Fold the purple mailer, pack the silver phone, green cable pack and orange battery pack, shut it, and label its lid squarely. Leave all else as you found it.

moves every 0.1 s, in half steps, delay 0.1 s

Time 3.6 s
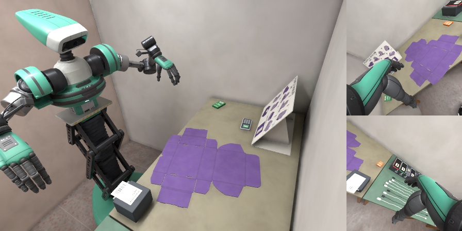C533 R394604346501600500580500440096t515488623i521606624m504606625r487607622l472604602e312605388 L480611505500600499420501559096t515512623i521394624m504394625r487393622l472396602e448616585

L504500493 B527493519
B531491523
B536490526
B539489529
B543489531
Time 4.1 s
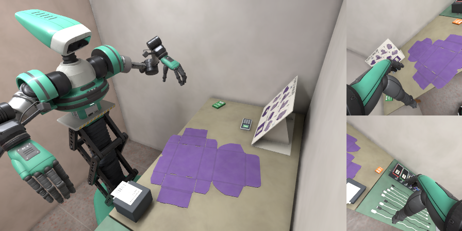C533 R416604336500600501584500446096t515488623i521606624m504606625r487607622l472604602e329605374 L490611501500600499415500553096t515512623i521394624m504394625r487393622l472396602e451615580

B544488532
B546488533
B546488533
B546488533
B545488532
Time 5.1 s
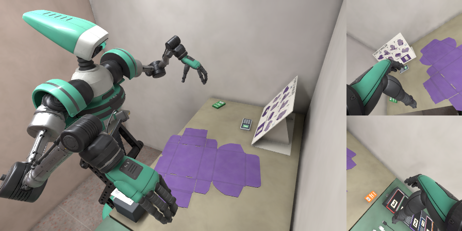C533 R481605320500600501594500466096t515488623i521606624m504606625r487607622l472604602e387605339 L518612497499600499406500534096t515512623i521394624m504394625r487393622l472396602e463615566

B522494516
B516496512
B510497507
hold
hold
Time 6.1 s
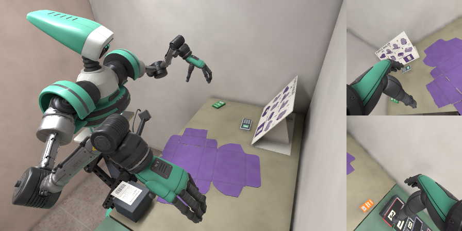C533 R494604319500600501595500470096t515488623i521606624m504606625r487607622l472604602e402604332 L523611497500600499405500530096t515512623i521394624m504394625r487393622l472396602e466615563

hold
hold
R505518518499498497500 L506522494499502497500
R514540538499496494500 L516546487497502493500
R524564559497494491500 L524574478497504491500
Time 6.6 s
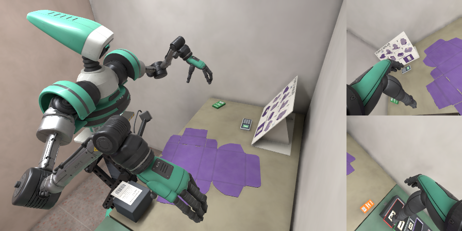C533 R495607321501600501596499471096t515488623i521606624m504606625r487607622l472604602e402605332 L524614496501600499405501531096t515512623i521394624m504394625r487393622l472396602e466616563

R526572570496494488500 L529588474496506488500
R528582578497492486500 L531600470494508487500
R528584581497492486500 L531602470495506485500
R530586582497492486500 L523602472495506485500
R531586580499492487500 L511600476495506485500
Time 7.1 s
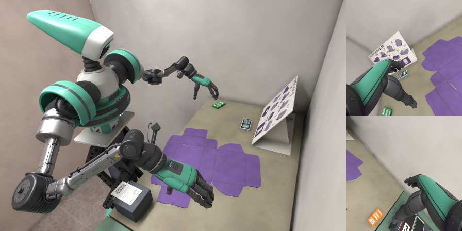C533 R502626339512599498597488477096t515488623i521606624m504606625r487607622l472604602e396614335 L532637489511599495407512535096t515512623i521394624m504394625r487393622l472396602e457626562

R531586580499490487500 L487598484495508485500
R529584579497490486500 L462592492495508485500
R528584581497492486500 L438586500494506484500
R528586581497492486500 L424584503493506486500
R528586581497492486500 L418584504494506487500
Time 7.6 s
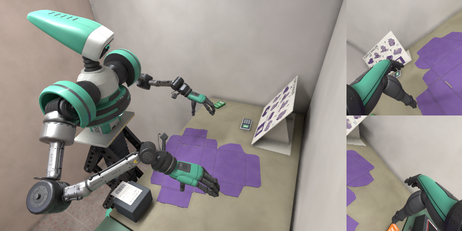C533 R510647359523597498596477484096t515488623i521606624m504606625r487607622l472604602e396626341 L525659486523597489411525539096t515512623i521394624m504394625r487393622l472396602e439634563

R528588581496492488500 L418586504496508488500
R530588582496492488500 L426586504496506488500
R529588579497492486500 L433584504497506491500
R524590569498492489500 L450574503497504493500
R519592555497494491500 L467562502498504496500
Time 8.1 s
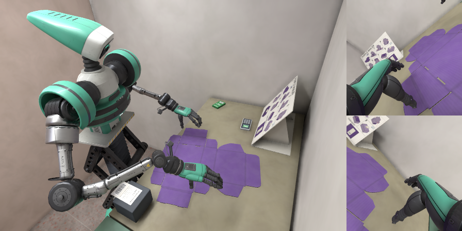C533 R517669379534594498594466492096t515488623i521606624m504606625r487607622l472604602e398641353 L507680487532593484417536542096t515512623i521394624m504394625r487393622l472396602e410634561

R513584535497496493500 L486546500
R507574519 L496532499
R502552504 L501524498500500500500
R499536502 L500522500
R498524499 L500514500
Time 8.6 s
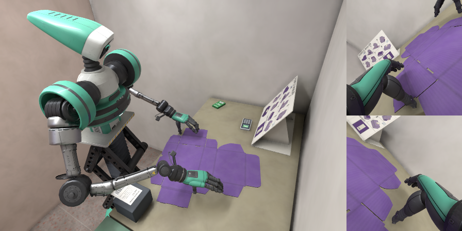C533 R520687386537593497593463494096t515488623i521606624m504606625r487607622l472604602e398648363 L505689487533593482418538543096t515513623i521394624m504394625r487393622l472396602e404636558

R500522500
R502516501
R502506501
Lt502501500
hold
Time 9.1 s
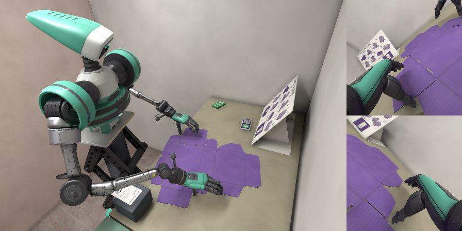C533 R520690386537593498593463494096t514488623i521606624m504606625r487607622l472604602e398649365 L504689487532593483417536543096t514512623i521394624m504394625r487393622l472396602e405636558

Rt502500500
R498504503 L504510498
R494502513 L508504491t502501500
R493502517 L513502487t503501500
R500502512t503499500 L513502487
R508504498 L513502487t503498501
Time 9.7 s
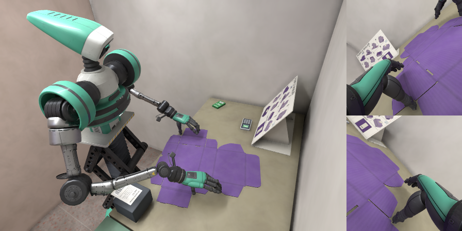C533 R519689388537593497593463495096t514489623i521606624m504606625r487607622l472604602e397650366 L506689485532593483417536543096t514515622i521394624m504394625r487393622l472396602e406637557

R518502488t504499500 L517502485t503496502
R527502482 L523502479
R534502477501498498500 L529502474498498499500t503494502
R541502474t501503501 L533502472t503493502
R543502471 L534502470
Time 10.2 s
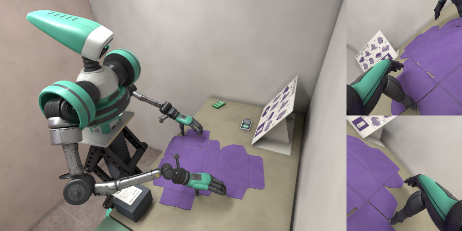C533 R524689384537593498593463495096t517485622i521606624m504606625r487607622l472604602e401649365 L511689481532593483417537543096t515516622i521394624m504394625r487393622l472396602e410641554

R542502473t500504501 L536502471499498497500t502492503
R541502474500498500500 L533504472
R537502476t499504501 L532502473
R533502479 L528502475498498499500t503493502
R524502485t499503501 L522502481
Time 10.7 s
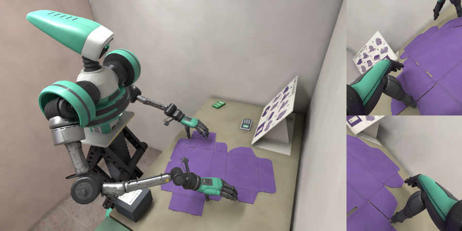C533 R534690378537593498593463496096t516488623i521606624m504606625r487607622l472604602e410646363 L518689474533593484417537542096t515512623i521394624m504394625r487393622l472396602e417647548

R517502489 L513502487
R509502494 L509504494t503496501
Rt501502500 L505504496
R503502499
Lt503497501
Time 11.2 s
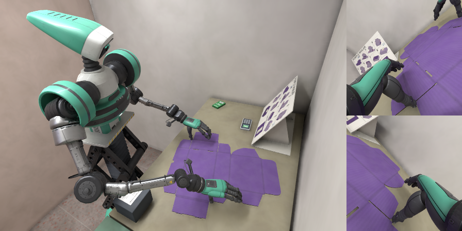C533 R537689376537593498593463496096t515489623i521606624m504606625r487607622l472604602e414644363 L521689472533593484417537542096t515511623i521394624m504394625r487393622l472396602e420650545

hold
Rt501502500
Rt502503500
hold
Lt503497500
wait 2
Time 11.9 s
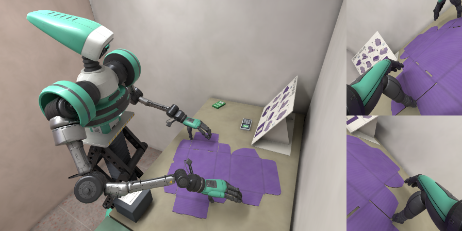C533 R537690376537593498593463496096t515491623i521606624m504606625r487607622l472604602e414645363 L521689472533593484417537542096t515511623i521394624m504394625r487393622l472396602e420650545

Lt503496501
Lt503498501
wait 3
Lt502497500
Lt502498500
hold
Lt503498500
Lt502498500
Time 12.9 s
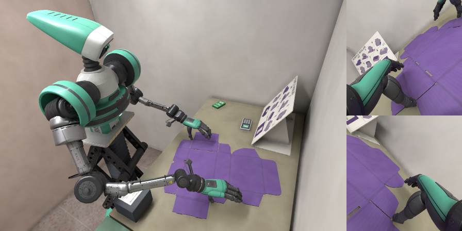C533 R537690376537593498593463496096t515491623i521606624m504606625r487607622l472604602e414645363 L521689472533593484417537542096t516510623i521394624m504394625r487393622l472396602e420650545

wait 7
Lt501499501
hold
hold
hold
hold
Rt502500501
hold
hold
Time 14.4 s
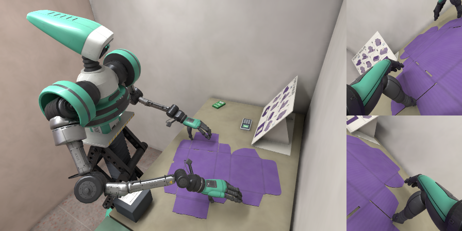C533 R537690376537593498593463496096t515491623i521606624m504606625r487607622l472604602e414645363 L521689472533593483417537542096t516508623i521394624m504394625r487393622l472396602e420650545

R498482499500498500500 L503484502
R495464497500494500500 L506464506500504500500t501500500
R482450491498484503500t500499500e489460445 L514452512503516502500t500501500
R464458486497474508500t498497500e482440426 L520458520507528504500t499503500
R444474480494460513500t498497500 L529474529511542509500t498503500
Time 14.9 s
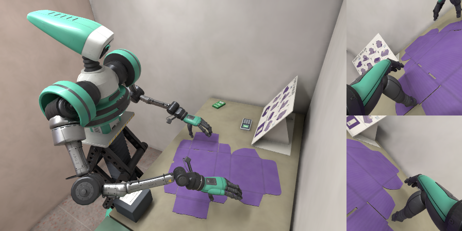C533 R535684376536593499593464501096t517491624i521606624m504606625r487607622l472604602e413641358 L522684473532593483419536545096t517508623i521394624m504394625r487393622l472396602e424647550

R430492475495450516500t499497500 L536490536514550512500t499503500
R428504472495448518500 L540502541514552512500
R430506471495450518500 L539504542512548510500
R429506473495450518500 L539506542514546512500e569438507
R424506474495448518500 L537506541516550513500
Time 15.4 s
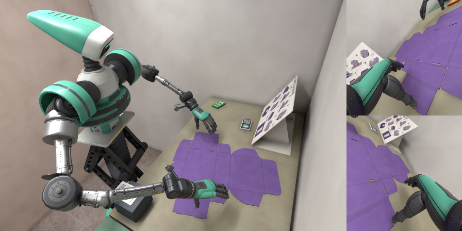C533 R519682370523597505590477537096t516488623i521606624m504606625r487607622l472604602e407622340 L529682481517597484441523578096t515513623i521394624m504394625r487393622l472396602e452620568

R429506477496450517500 L531506533511550512500
R439506479497456515500 L527504525508544510500
R459504485498470511500 L516504515504530508500
R480502494499484504500 L507502507504516505500
R494500498
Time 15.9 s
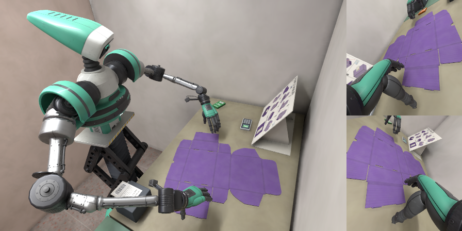C533 R503684364508599507572489569096t516488623i521606624m504606625r487607622l472604602e403617337 L536684489504599489473512596096t515513623i521394624m504394625r487393622l472396602e462621562

hold
hold
hold
hold
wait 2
Lm500501500
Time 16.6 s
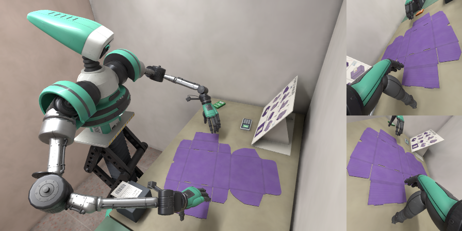C533 R502684364508599507570489570096t516488623i521606624m504606625r487607622l472604602e403618337 L536684489502599490475510596096t515513623i521394624m504394625r487393622l472396602e463621562

Li499500500m500512501r500507501l500501501
Li497500500m500543488r500533498l502518507
Li495500500m501558464r502561474l505549500
Li495500500m502543455r502555453l507562474
Lm502519466r504530452l505543454
Lr502505472
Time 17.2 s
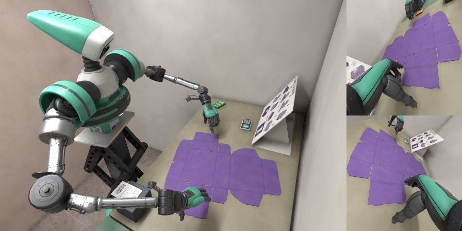C533 R502684364508599507570489570096t516488623i521606624m504606625r487607622l472604602e403618337 L536684489502599490475510596074t515512623i516395624m505452593r489454597l475446602e463621562

Lm500502493r500501489l501500480
Lm500501495r500500495
Ll501500496
Lr500500498l500500498
hold
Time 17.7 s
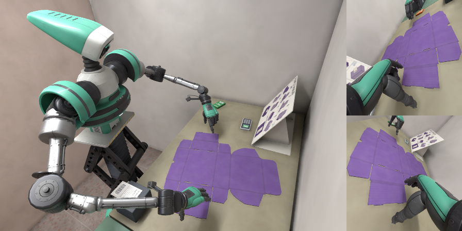C533 R502684364508599507570489570096t516488623i521606624m504606625r487607622l472604602e403618337 L536684489502599490475510596072t515512623i515395624m506457575r490460567l479461560e463621562

hold
Ri499500500m500493500r500499500
Ri497500500m500467494r500480501l501492504
Ri495500499m501445473r501448487l503463506
Rm502449457r502437457l507439486
Rm502472461r502458447l506447460
Ri499503499r502486461l505473456
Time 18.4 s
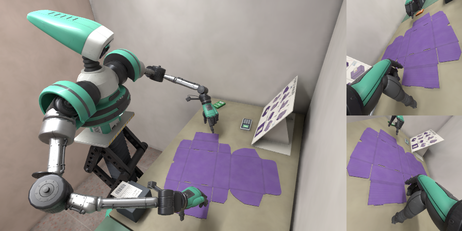C533 R502684364508599507570489570075t516487623i517603625m505552600r488554607l474565607e403618337 L536684489502599490475510596072t515512623i515395624m506457574r490460566l479461560e463621562

Rm500497492r501499487l501496474
Rm500500494r500500498l500500491
Rr500500498
Rr500501497l500500498
Rr500500498l500500498
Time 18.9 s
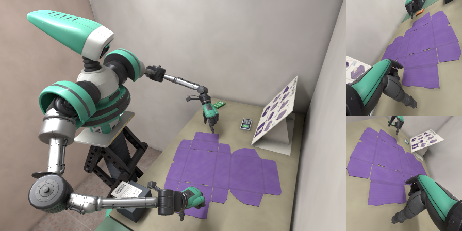C533 R502684364508599507570489570072t516488623i516606624m506544575r490540569l479538563e403618337 L536684489502599490475510596072t515512623i515395624m506457574r490460566l479461560e463621562

Rr500500498
Rr500500499l500500498
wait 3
R502474497t499508502i499498501 L502474497t500493502i500508502
R504446493t499514502i499493502 L504446493t500488502i500513502
R508416488t500515500i500489502 L507416490t500485500i500516497
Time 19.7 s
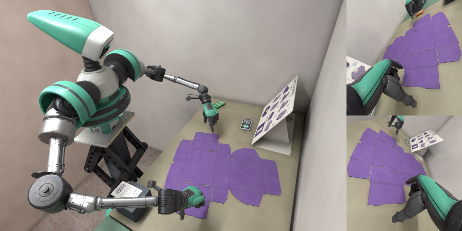C533 R502681364508599507570489570068t515491624i515604624m506544574r490540566l478539560e403617337 L536681489503599490475510596066t516509624i515399625m506457574r490460566l479461560e463621562

R506402487t500512495i500487500 L508402488t500489498i500512494
R509390487t500510489i500489496 L509388487t499491493i500511487
R509386487t501511484i500490490 L509386487t500490487i501511486
R509386487t501510487i501489483 L510386485t500490485i501509489
R507388486t500506492i501490486 L510390485497500501500t501492490i501503495
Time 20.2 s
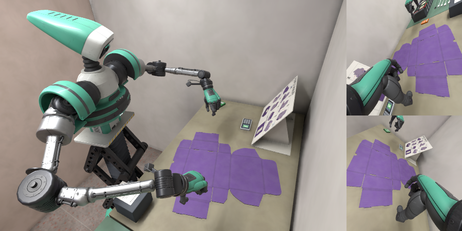C533 R504656361508599507570489570036t516513611i515584619m506544574r490540566l478539560e403610334 L538655486503600490475510596034t516489615i516422610m506457574r490460566l479461560e466614564

R506404487t500504497i500497492 L508404488t500495494i500501499
R505428492i500501500 L504426491t499501500i500501499e518482495
R501478498t500505499i500498499m500500499r500500499l500501499e504490498 L501476496t500498501i501505499m500500499r500500499l500500499
R498528503t500501500i500497499m500499500r499500500l500501500e496500499 L498528503t500498499i500501500m500499500r500499500l501500500
R495574508t500503500i500496499m500500499r500500499l501500499 L495576511i500499500m500499500r500500501
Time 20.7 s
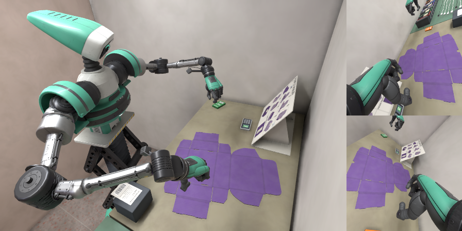C533 R505640359508599507570489570025t516520606i516577608m506544574r490540566l478539559e405605333 L539639483503599490475511596027t516483609i517427607m506457574r490460566l479461559e470610562

R494600513t500498500i500499500m500500501r500500501l501500500 L493600514m500500501r500500501l500500501
R492614516t500498500 L490614515
R490614515 L490614515501500498500
R490614512 L490614515
R491614513 L491612513
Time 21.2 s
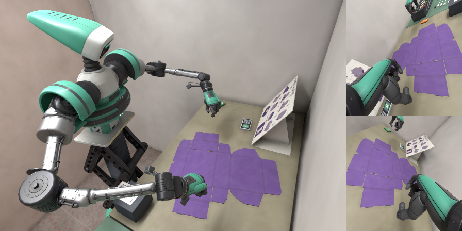C533 R503665362507599508570489570026t516519606i516575607m506544575r490540566l479539559e403611334 L538665487503599489475511596025t516481606i516425607m506456575r490460566l478461560e465615564

R492612512e505534515 L492612512
R493606510 L493608510
R496590507 L496592507
R497572505 L498572503
R499550502 L500550500502500501500
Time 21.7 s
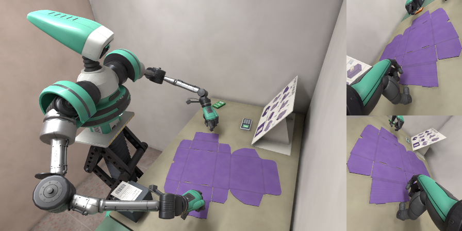C533 R502690364508599508570489570026t516518606i516575607m506544575r490540566l479539559e404620338 L536690489503599489475511596025t516481606i516425607m506456575r490460566l478461560e462624560

R500534500 L498534499
R500524500 L500524500
R500520500 L499522502
R500514500 L500514500
R500506500
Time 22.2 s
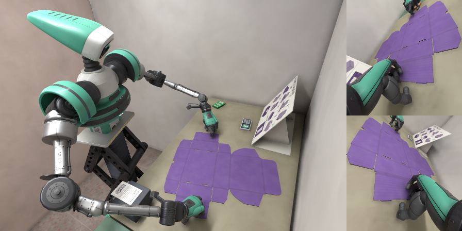C533 R502698364508599507570489570026t516518606i516575607m506544575r490540566l479539559e405624341 L536698489502599490475510596025t516481606i516425607m506456575r490460566l478461560e462628557

Rt501500500
hold
Lt501501500
R499500504 L499500494
R502500511 L496500488t501501501
R505502518t501499501 L493502481
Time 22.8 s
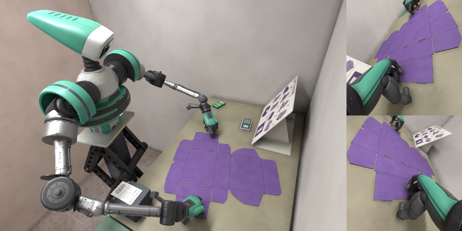C533 R502699365508599507570489570026t517519606i516575607m506544575r490540566l479539559e406624341 L536699488502599490475510596026t516482606i516425607m506456575r490460566l478461560e462629557

R506502520 L493502478
R503498517494500501500 L493498481504500498500
R504492512485500505500t500500501 L496492488515500495500
R505486511477500506500t501501500 L498486489523500494500
R503480509471502507500 L498482489529500493500e519478503
